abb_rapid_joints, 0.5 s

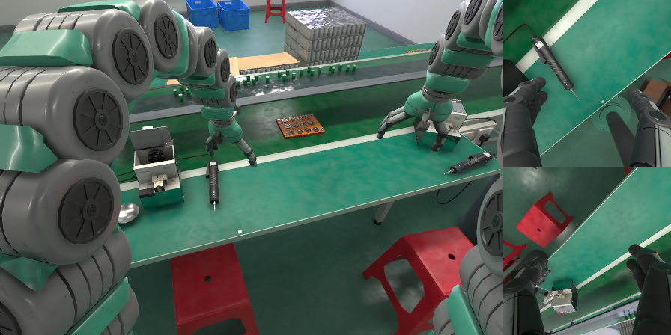R joints 19 7 -2 20 6 22 -85, 629 -375 305, 21 -5 -98, 39 92 4, 116, tips 0 -67 146, 12 66 147, -12 66 147. L joints -13 8 3 23 -3 17 77, 639 90 216, 20 -10 -97, -42 -91 0, 117, tips 0 68 147, 12 -66 147, -12 -66 147. Camera 32 4 749, 72 4 -69, 5 -100 0
T_ROB_R: MoveAbsJ [18.9,7.2,-2.5,20.0,5.8,22.0,-85.3], vmax, fine, tool0;
T_ROB_R: g_MoveTo 116.1;
T_ROB_R: Set_thumb [0.0,-66.8,146.2];
T_ROB_R: Set_index [11.5,66.5,147.1];
T_ROB_R: Set_middle [-11.5,66.5,147.1];
T_ROB_L: MoveAbsJ [-13.2,8.3,3.3,22.9,-3.2,16.9,77.0], vmax, fine, tool0;
T_ROB_L: g_MoveTo 117.3;
T_ROB_L: Set_thumb [0.0,68.2,146.5];
T_ROB_L: Set_index [11.5,-66.2,147.0];
T_ROB_L: Set_middle [-11.5,-66.2,147.0];

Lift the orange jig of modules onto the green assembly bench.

T_ROB_R: MoveAbsJ [18.3,5.4,-3.1,23.6,10.4,13.9,-75.1], vmax, fine, tool0;
T_ROB_R: g_MoveTo 103.5;
T_ROB_R: Set_thumb [0.0,-56.7,148.0];
T_ROB_R: Set_index [11.5,58.6,149.0];
T_ROB_R: Set_middle [-11.5,58.6,149.0];
T_ROB_L: MoveAbsJ [-16.1,7.2,6.1,25.5,-7.6,9.6,65.0], vmax, fine, tool0;
T_ROB_L: g_MoveTo 103.9;
T_ROB_L: Set_thumb [0.0,58.5,147.3];
T_ROB_L: Set_index [11.5,-58.7,147.7];
T_ROB_L: Set_middle [-11.5,-58.7,147.7];
